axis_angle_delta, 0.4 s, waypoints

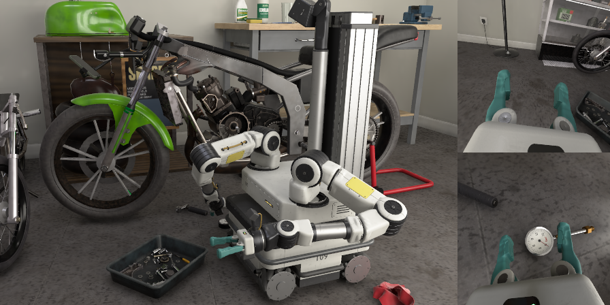R 151 -420 79, -43 -60 -67, -90 32 30, 72. L 428 336 336, 99 -10 -7, -11 -99 -12, 72. Camera 767 1321 910, -34 -90 -29, -94 35 1

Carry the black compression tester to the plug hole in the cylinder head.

right position: 0.4 -0.4 -0.1; rotation: 0.52 0.03 0.85 28.1
left position: 0.0 0.0 0.0
